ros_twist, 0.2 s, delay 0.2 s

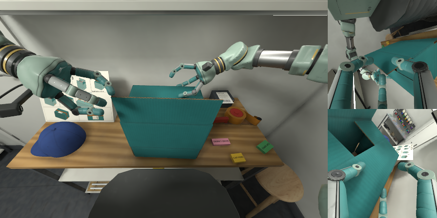R 524 -57 1098, -9 88 -47, 94 22 24, 84, tips 0 -52 147, 42 24 146, -41 27 146. L 320 149 1187, -10 -84 -53, -22 54 -81, 48, tips 0 33 146, 28 -16 146, -28 -16 146. Base. Head 0 45. Camera 105 1 1376, 71 0 -71, 0 -100 0

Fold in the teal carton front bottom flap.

right_twist: {linear: {x: 0.001, y: -0.002, z: -0.001}, angular: {x: 0.00, y: 0.00, z: 0.00}}
right_gripper: {position: 0.078}
right_thumb: {thumb_x: 0.000, thumb_y: 0.010, thumb_z: 0.000}
right_index: {index_x: 0.000, index_y: 0.000, index_z: 0.000}
right_middle: {middle_x: 0.000, middle_y: 0.000, middle_z: 0.000}
left_twist: {linear: {x: 0.009, y: -0.206, z: 0.003}, angular: {x: 0.00, y: 0.00, z: 0.00}}
left_gripper: {position: 0.050}
left_thumb: {thumb_x: 0.000, thumb_y: 0.000, thumb_z: 0.000}
left_index: {index_x: 0.000, index_y: 0.000, index_z: 0.000}
left_middle: {middle_x: 0.000, middle_y: 0.000, middle_z: 0.000}
cmd_vel: {linear: {x: 0.000, y: 0.000}, angular: {z: 0.00}}
head: {pan: 0.00, tilt: 0.00}
